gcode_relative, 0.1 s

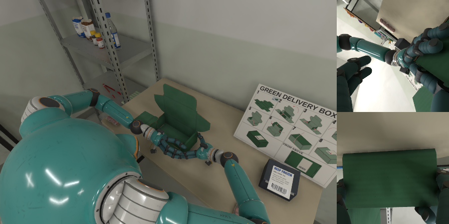R 420 -87 828, 6 94 -34, -100 6 0, 126, tips 0 -84 140, 12 73 146, -12 76 144. L 340 -112 896, 17 -97 -17, 81 24 -54, 68, tips 0 39 145, 12 -46 146, -12 -46 147. Base. Camera -14 -390 1573, 53 49 -70, 63 -78 -7

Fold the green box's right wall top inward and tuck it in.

T1 G91 G1 X0.0 Y0.0 Z0.0 A0.0 B0.0 C0.0 S125.4
T2 G91 G1 X-2.6 Y1.6 Z8.5 A0.0 B0.0 C0.0 S95.3
T2 M100 (thumb) 0.0 1.3 -0.8
